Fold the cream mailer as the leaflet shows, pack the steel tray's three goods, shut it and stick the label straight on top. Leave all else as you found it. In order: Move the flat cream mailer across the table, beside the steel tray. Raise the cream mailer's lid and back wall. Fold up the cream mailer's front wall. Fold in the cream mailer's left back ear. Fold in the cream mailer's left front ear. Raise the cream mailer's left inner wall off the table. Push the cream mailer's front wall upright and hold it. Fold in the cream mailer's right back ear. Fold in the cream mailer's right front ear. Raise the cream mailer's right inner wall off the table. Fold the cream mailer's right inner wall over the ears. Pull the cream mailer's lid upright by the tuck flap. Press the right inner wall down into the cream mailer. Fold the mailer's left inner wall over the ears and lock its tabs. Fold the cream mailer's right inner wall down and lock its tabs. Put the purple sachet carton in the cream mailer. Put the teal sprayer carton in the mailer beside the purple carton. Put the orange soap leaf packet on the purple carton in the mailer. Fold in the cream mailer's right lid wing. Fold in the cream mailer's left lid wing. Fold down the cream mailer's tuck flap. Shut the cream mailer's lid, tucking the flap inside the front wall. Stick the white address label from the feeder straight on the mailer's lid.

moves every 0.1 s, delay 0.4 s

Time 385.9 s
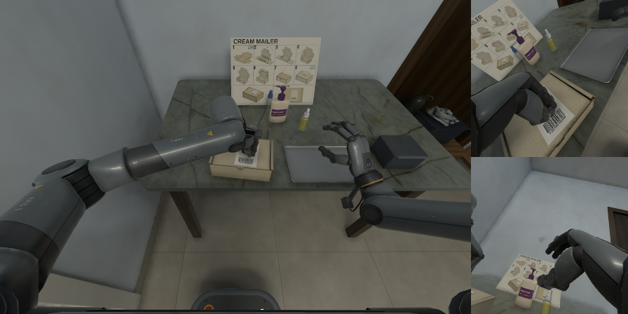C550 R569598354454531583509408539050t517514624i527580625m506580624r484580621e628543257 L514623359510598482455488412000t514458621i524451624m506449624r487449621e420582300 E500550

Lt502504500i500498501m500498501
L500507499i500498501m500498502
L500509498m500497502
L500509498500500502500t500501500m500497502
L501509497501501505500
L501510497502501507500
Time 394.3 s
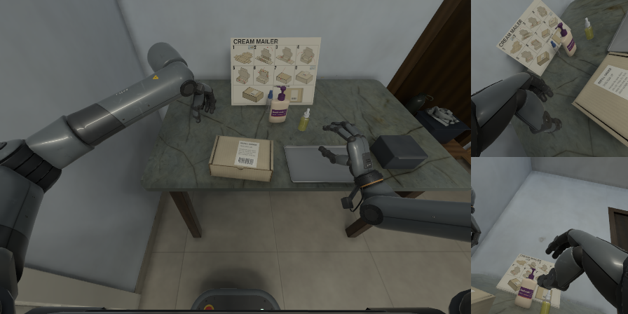C550 R570599354455532583508408539050t517514624i527580625m506580624r484580621e628543256 L474601385497600494455493411050t517487624i527420625m506420625r484420621e406568298 E500550

done
